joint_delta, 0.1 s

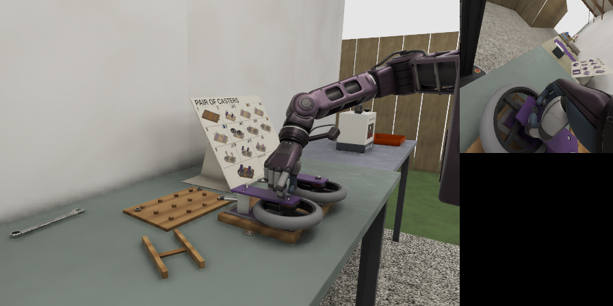R joints 94 42 -111 106 121 -48 -60, 417 -55 77, 0 0 -100, -27 96 0, 11, tips 14 23 91, 14 56 92, 5 37 62, -9 34 55, -18 33 50. Torso joints 643. Base. Camera 18 457 307, 73 -65 -21, -66 -75 1

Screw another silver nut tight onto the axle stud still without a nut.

R476425533393578310224501t499500500i500500500m500500500r500500500l500500500 B500500500
